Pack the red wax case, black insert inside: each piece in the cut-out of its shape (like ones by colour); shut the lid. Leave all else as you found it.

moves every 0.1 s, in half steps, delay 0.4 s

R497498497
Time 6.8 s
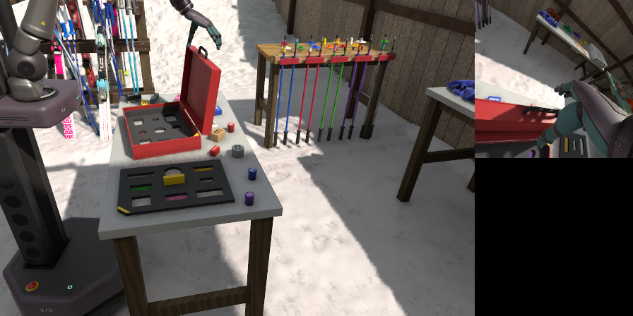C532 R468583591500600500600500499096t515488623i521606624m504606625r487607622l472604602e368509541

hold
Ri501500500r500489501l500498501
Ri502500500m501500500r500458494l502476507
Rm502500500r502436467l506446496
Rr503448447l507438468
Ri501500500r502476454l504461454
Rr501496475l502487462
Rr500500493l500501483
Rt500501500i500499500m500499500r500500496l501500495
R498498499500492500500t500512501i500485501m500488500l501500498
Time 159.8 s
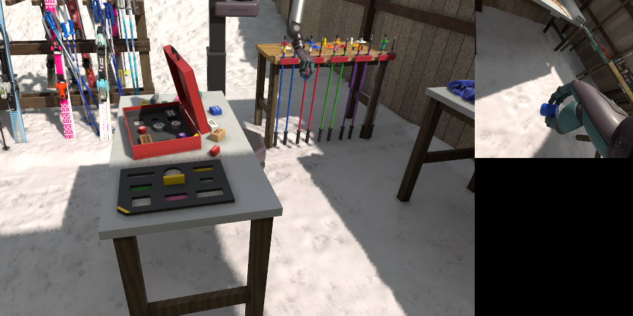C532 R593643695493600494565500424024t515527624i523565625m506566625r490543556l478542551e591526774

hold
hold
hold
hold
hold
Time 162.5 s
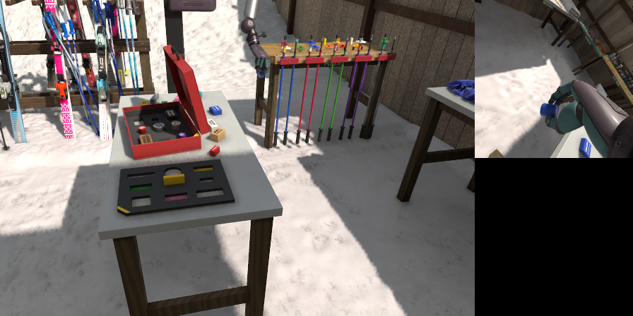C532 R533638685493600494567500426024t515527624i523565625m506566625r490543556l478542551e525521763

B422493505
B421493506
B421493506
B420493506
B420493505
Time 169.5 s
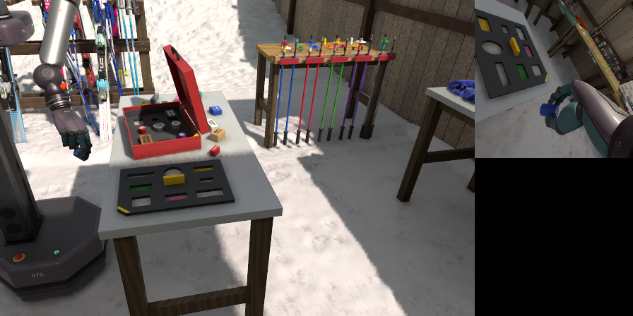C532 R383637474494600493574500433024t515527624i524565626m506566625r490543556l478542551e370520552

B562476519
B565475520
B565474520
B563475519
B559476518
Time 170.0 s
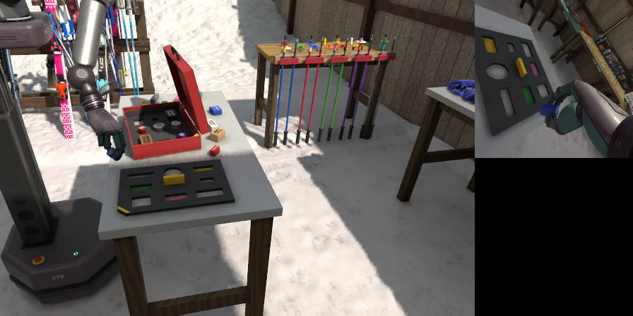C532 R407637476494600493577500436024t515527624i524565626m506566625r490543556l478542551e394521554

B554479516
B546482514
B537486511
B527489508
B516493505
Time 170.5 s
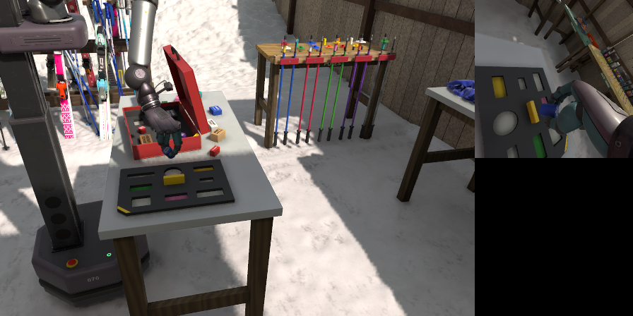C532 R452638482494600492582500442024t515527624i524565626m506566625r490543556l478542551e430520558

hold
hold
hold
Rt502513497i499494498m499494498
hold
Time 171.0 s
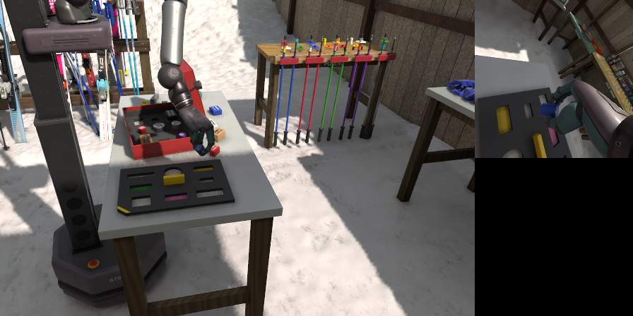C532 R474638486495600492584500445024t515527624i524565626m506566625r490543556l478542551e449520561

hold
hold
hold
R495476503
R493456504500498500500
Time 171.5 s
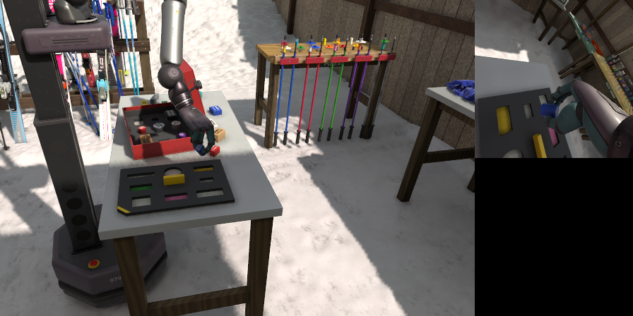C532 R473637486495600492584500445024t515527624i524565625m506566625r490543556l478542551e449520561

R487438511498494499500
R478436519498488501500
R466446530495482503500
R453464541494474505500e496484543
R434490554493466504500
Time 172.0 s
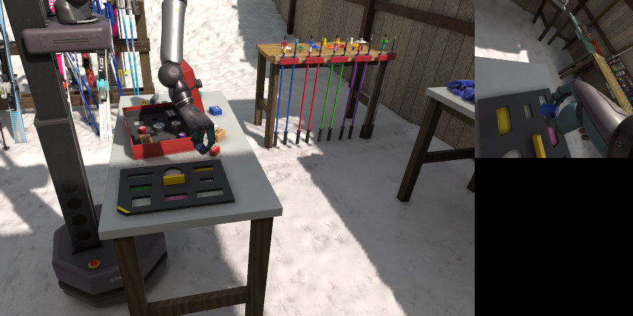C532 R473635486495600492584500445024t516527624i524565625m506566625r490543556l478542551e449518561

R422514567490458505500
R412536581486452504500
R407548590484450504500t500513497i499493498
R410554601480452505500e498598599
R417556613474456503500e485604625
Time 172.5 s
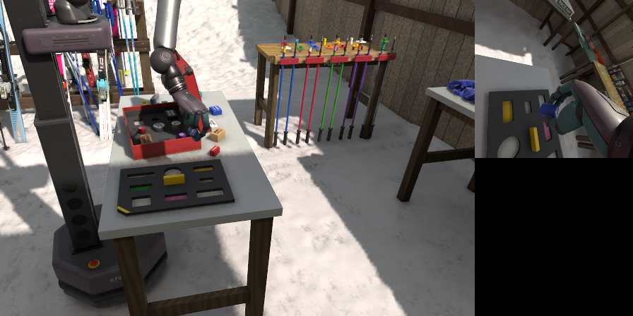C532 R469627490494599489589500454024t516527624i524565625m506566625r490543556l478542551e447512567

R431552630470462504500
R442544642466470503500
R451536648468478501500e415554686
R452532651473484500500t501514496i499493498e396536686
R452530653477486500500t501516496i499492498m500493498
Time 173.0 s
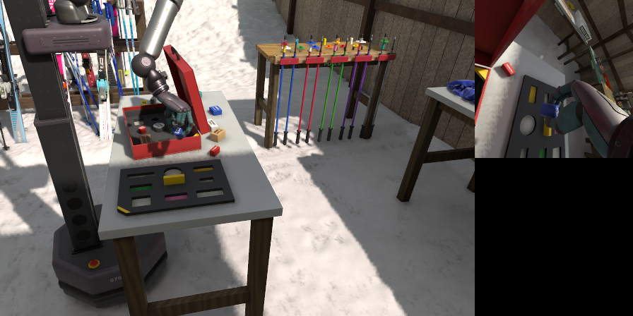C532 R453634506496598478598500482024t515527624i524565625m506566625r490543556l478542551e448527583

R452528653479488500500t501518495i499491497m500492497
R452526653482488499500t502519495i498490497
R452526653484490499500m500491497
R450526652485488500500
R446526651485486500500
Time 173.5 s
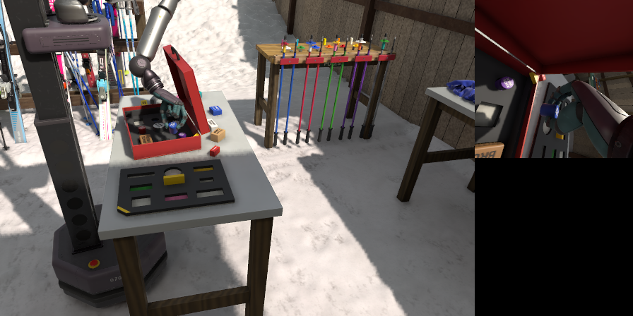C532 R443642535501591458600499501024t515527624i524565625m506566625r490543556l478542551e433538617

R442526652486480498500
R436526648486476498500
R430526640484468497500
R428524627484460497500t501513497i499493498m500494498
R429520602485454496500e327514515
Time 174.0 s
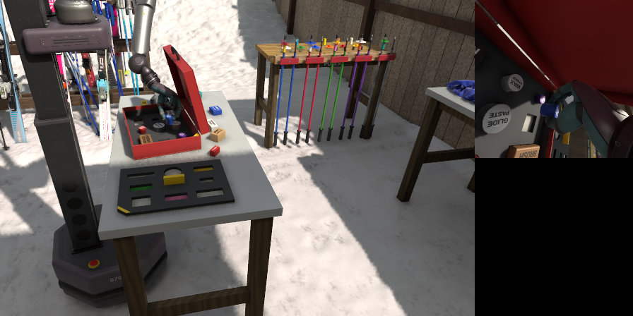C532 R434647564505585448600499509023t515527624i523565625m506566625r490543556l478542551e404536643

R434516579487452494500
R438514557489450495500
R440514543489450495500
R444520534491450495500
R450526527492456493500
